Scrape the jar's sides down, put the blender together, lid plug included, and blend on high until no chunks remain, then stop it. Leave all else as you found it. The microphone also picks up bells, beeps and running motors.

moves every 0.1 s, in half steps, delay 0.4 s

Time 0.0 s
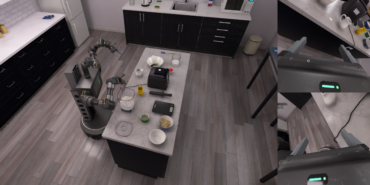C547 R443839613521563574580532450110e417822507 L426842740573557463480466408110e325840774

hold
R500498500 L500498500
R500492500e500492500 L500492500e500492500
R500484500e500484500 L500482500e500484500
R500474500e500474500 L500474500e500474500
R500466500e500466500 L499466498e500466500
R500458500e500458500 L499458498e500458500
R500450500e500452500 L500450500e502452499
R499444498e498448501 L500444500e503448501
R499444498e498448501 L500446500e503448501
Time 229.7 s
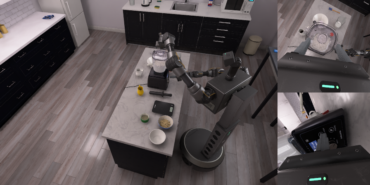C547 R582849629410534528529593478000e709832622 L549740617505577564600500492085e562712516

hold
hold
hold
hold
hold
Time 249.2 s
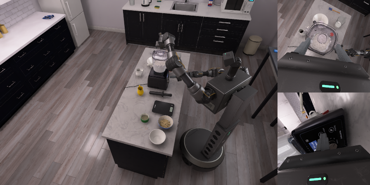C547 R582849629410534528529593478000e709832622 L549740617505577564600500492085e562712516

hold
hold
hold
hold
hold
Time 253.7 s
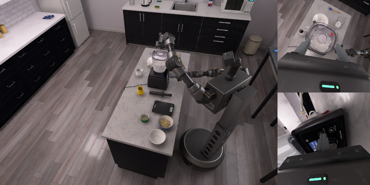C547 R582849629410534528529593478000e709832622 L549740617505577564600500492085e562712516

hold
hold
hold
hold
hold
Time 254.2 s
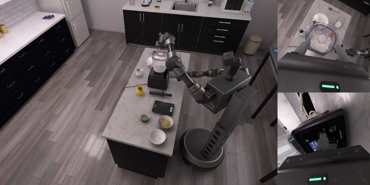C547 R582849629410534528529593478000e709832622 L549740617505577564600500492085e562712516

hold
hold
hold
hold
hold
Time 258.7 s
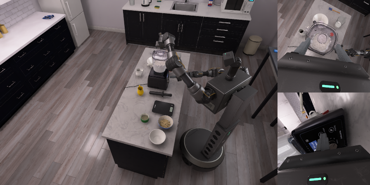C547 R582849629410534528529593478000e709832622 L549740617505577564600500492085e562712516

hold
hold
hold
hold
hold
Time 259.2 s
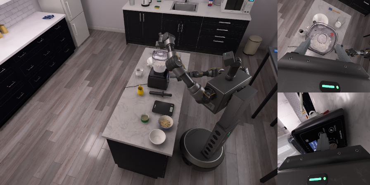C547 R582849629410534528529593478000e709832622 L549740617505577564600500492085e562712516

hold
hold
hold
hold
hold
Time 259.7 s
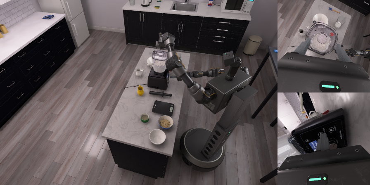C547 R582849629410534528529593478000e709832622 L549740617505577564600500492085e562712516

hold
hold
hold
hold
hold
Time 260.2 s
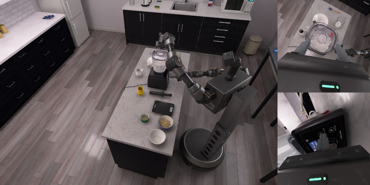C547 R582849629410534528529593478000e709832622 L549740617505577564600500492085e562712516

hold
hold
hold
hold
hold
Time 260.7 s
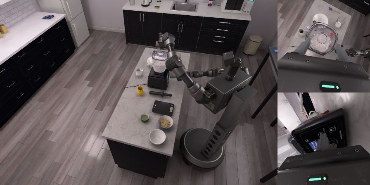C547 R582849629410534528529593478000e709832622 L549740617505577564600500492085e562712516

hold
hold
hold
hold
hold
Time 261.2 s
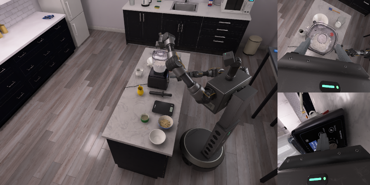C547 R582849629410534528529593478000e709832622 L549740617505577564600500492085e562712516

hold
hold
hold
hold
hold
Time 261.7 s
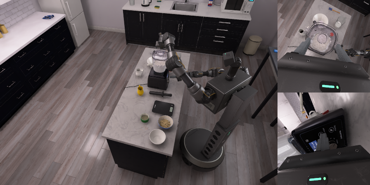C547 R582849629410534528529593478000e709832622 L549740617505577564600500492085e562712516

hold
hold
hold
hold
hold
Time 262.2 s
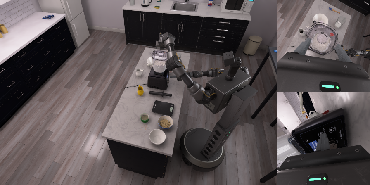C547 R582849629410534528529593478000e709832622 L549740617505577564600500492085e562712516

hold
hold
hold
hold
hold
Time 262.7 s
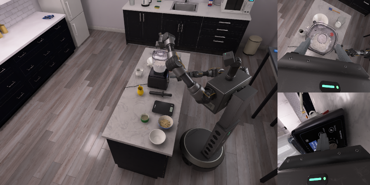C547 R582849629410534528529593478000e709832622 L549740617505577564600500492085e562712516

hold
hold
hold
hold
hold
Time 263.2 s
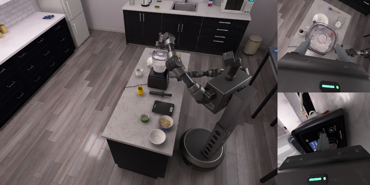C547 R582849629410534528529593478000e709832622 L549740617505577564600500492085e562712516

hold
hold
hold
hold
hold
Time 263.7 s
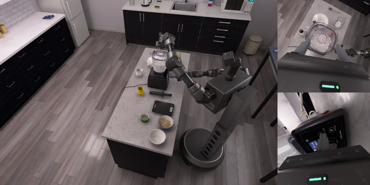C547 R582849629410534528529593478000e709832622 L549740617505577564600500492085e562712516

hold
hold
hold
hold
hold
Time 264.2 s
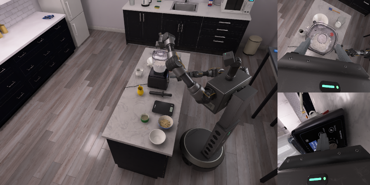C547 R582849629410534528529593478000e709832622 L549740617505577564600500492085e562712516

hold
hold
hold
hold
hold
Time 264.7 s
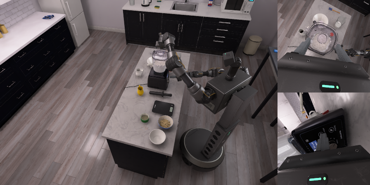C547 R582849629410534528529593478000e709832622 L549740617505577564600500492085e562712516

hold
hold
hold
hold
hold
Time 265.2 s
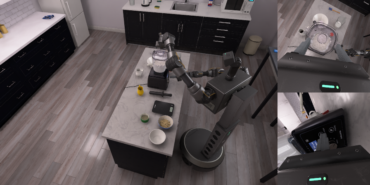C547 R582849629410534528529593478000e709832622 L549740617505577564600500492085e562712516

hold
hold
hold
hold
hold
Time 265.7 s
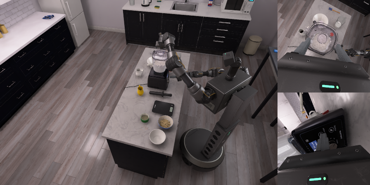C547 R582849629410534528529593478000e709832622 L549740617505577564600500492085e562712516

hold
hold
hold
hold
hold
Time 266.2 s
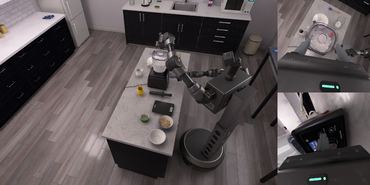C547 R582849629410534528529593478000e709832622 L549740617505577564600500492085e562712516

hold
hold
hold
hold
hold
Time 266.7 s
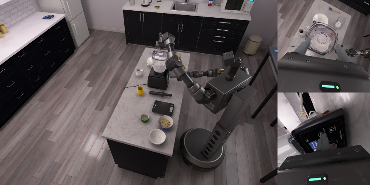C547 R582849629410534528529593478000e709832622 L549740617505577564600500492085e562712516

hold
hold
hold
hold
hold
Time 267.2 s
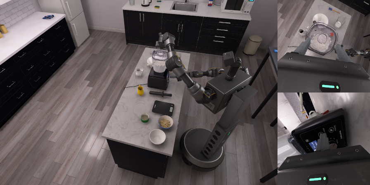C547 R582849629410534528529593478000e709832622 L549740617505577564600500492085e562712516

hold
hold
hold
hold
hold
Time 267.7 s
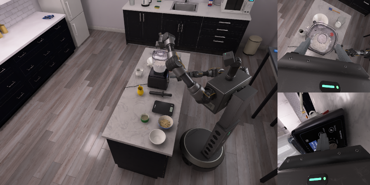C547 R582849629410534528529593478000e709832622 L549740617505577564600500492085e562712516

hold
hold
hold
hold
hold
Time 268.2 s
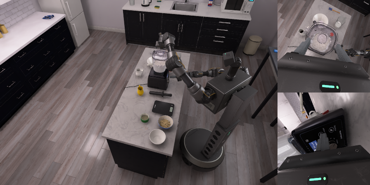C547 R582849629410534528529593478000e709832622 L549740617505577564600500492085e562712516

hold
hold
hold
hold
hold
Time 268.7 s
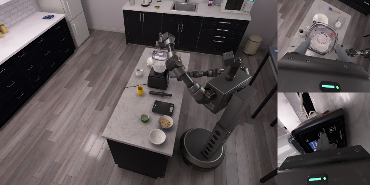C547 R582849629410534528529593478000e709832622 L549740617505577564600500492085e562712516

hold
hold
hold
hold
hold
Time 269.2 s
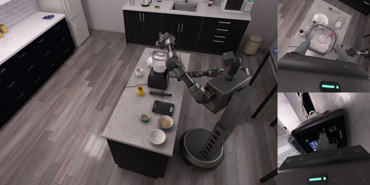C547 R582849629410534528529593478000e709832622 L549740617505577564600500492085e562712516

hold
hold
hold
hold
hold
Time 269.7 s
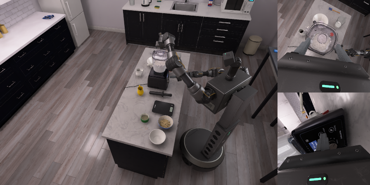C547 R582849629410534528529593478000e709832622 L549740617505577564600500492085e562712516

hold
hold
hold
hold
hold
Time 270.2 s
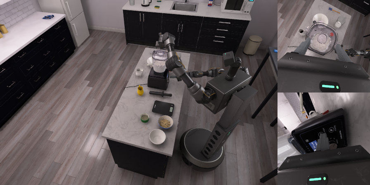C547 R582849629410534528529593478000e709832622 L549740617505577564600500492085e562712516

hold
hold
hold
hold
hold
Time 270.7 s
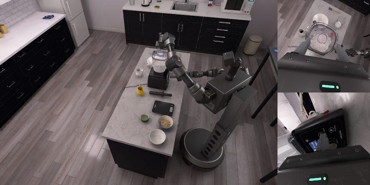C547 R582849629410534528529593478000e709832622 L549740617505577564600500492085e562712516

hold
hold
hold
hold
hold
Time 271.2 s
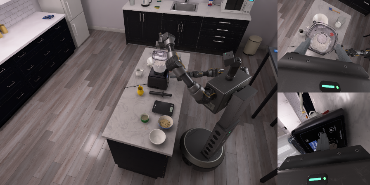C547 R582849629410534528529593478000e709832622 L549740617505577564600500492085e562712516

hold
hold
hold
hold
hold
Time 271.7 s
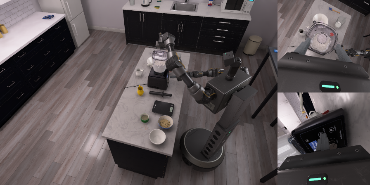C547 R582849629410534528529593478000e709832622 L549740617505577564600500492085e562712516

hold
hold
hold
hold
hold
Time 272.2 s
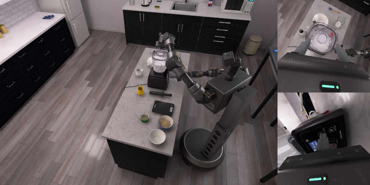C547 R582849629410534528529593478000e709832622 L549740617505577564600500492085e562712516

hold
hold
hold
hold
hold
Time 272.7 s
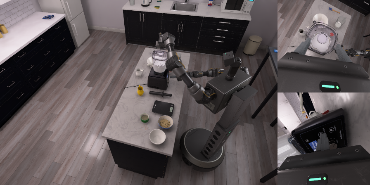C547 R582849629410534528529593478000e709832622 L549740617505577564600500492085e562712516

hold
hold
hold
hold
hold
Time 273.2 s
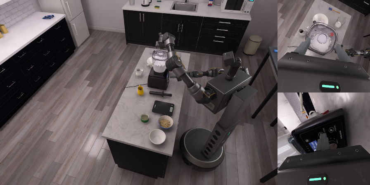C547 R582849629410534528529593478000e709832622 L549740617505577564600500492085e562712516

hold
hold
hold
hold
hold
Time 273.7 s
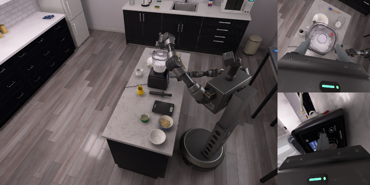C547 R582849629410534528529593478000e709832622 L549740617505577564600500492085e562712516

hold
hold
hold
hold
hold
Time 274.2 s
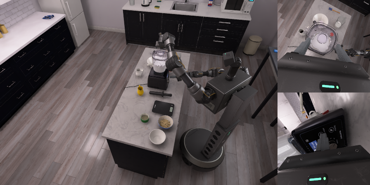C547 R582849629410534528529593478000e709832622 L549740617505577564600500492085e562712516

hold
hold
hold
hold
hold
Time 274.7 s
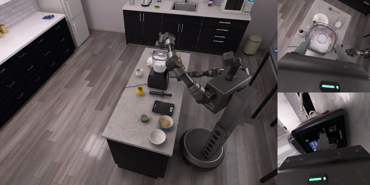C547 R582849629410534528529593478000e709832622 L549740617505577564600500492085e562712516

hold
hold
R490500504
R483500506
R478502507
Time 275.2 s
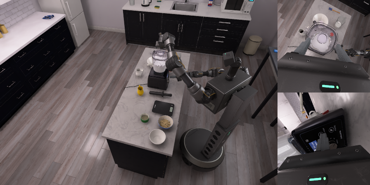C547 R582849629410534528529593478000e709832622 L549740617505577564600500492085e562712516

R483502506
R486502504
R492500503
R497500502
R498500501
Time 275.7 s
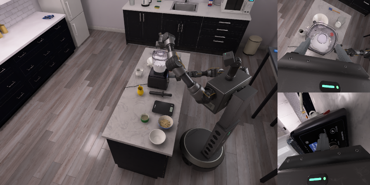C547 R579849630410534528529593478000e706831621 L549740617505577564600500492085e562712516

R506498498
R516498495
R523496492
R525498491
R517496494500498500500
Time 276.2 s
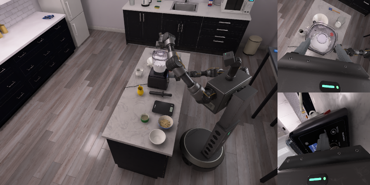C547 R578849630410534528529593478000e705831621 L549740617505577564600500492085e562712516

hold
R500500500
hold
hold
hold
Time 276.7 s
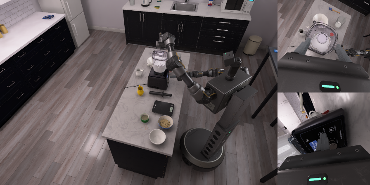C547 R583849629410534528529593478000e709832622 L549740617505577564600500492085e562712516

hold
hold
hold
hold
R512492497500500500540
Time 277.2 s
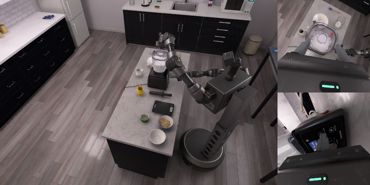C547 R583849629410534528529593478000e709832622 L549740617505577564600500492085e562712516

R528482492500500500540
R554468485500500500540
R570458480500500500540
R579452476500500500540
R577452475500500500526
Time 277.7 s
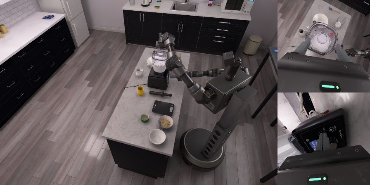C547 R584848628410534528529593478007e710832622 L549741617505577564600500492085e562712516

R563462479
R544474487
R522488493e518488510
R508496497
hold
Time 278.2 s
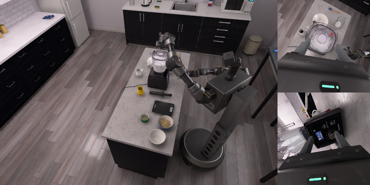C547 R602837623410534528529593479069e726830627 L549740617505577564600500492085e562712516

hold
hold
hold
hold
hold
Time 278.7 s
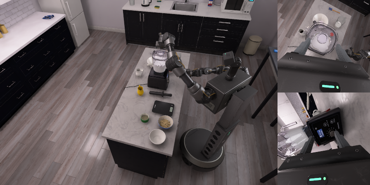C547 R605835622410534528529593478069e728828628 L549740617505577564600500492085e562712516

hold
hold
hold
hold
hold
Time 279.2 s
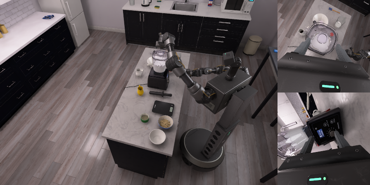C547 R605835622410534528529593478069e728828628 L549740617505577564600500492085e562712516

hold
hold
hold
hold
hold
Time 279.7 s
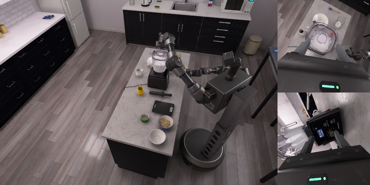C547 R605835622410534528529593478069e728828628 L549740617505577564600500492085e562712516

hold
hold
hold
hold
hold
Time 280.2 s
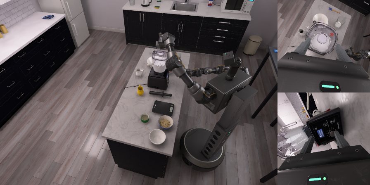C547 R605835622410534528529593478069e728828628 L549740617505577564600500492085e562712516

done
